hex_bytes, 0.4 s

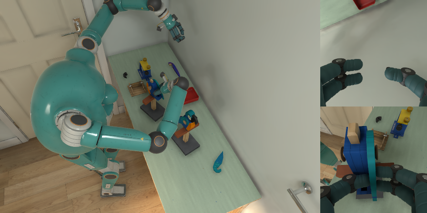R -14 1037 888, -46 73 50, 73 -2 69, 3, tips 0 -11 128, 12 9 130, -12 9 130. L 118 856 1104, 64 75 -14, 12 8 99, 31, tips 0 25 130, 12 -23 131, -12 -23 130. Base. Camera 1249, -1 80 60, 100 1 0

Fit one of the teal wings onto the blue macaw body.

7B87F885180B7FF82FFFF800800800800800800800800800800800800800800800C0C800800800800800800800800800800800800
